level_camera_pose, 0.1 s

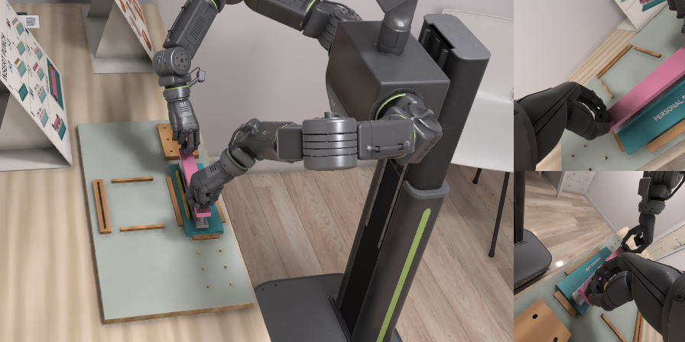R -20 1104 1455, -1 100 2, 46 2 -89, 19, tips 12 23 104, 22 54 105, 5 54 104, -8 33 50, -18 33 45. L 33 1104 1257, 2 100 0, 97 -2 24, 19, tips 11 -23 104, 20 -55 105, 5 -55 104, -8 -34 51, -17 -33 46. Base. Camera 1208, 8 62 78, 99 -14 0
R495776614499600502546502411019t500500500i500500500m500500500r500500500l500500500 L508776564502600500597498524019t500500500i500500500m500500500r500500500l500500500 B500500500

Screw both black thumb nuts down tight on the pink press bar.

R495776614500600501493501400004t504525491i497486495m500490496r500500499l500500499 L508776564500600500595500469004t505476491i498514495m500510496r499500498l500500498
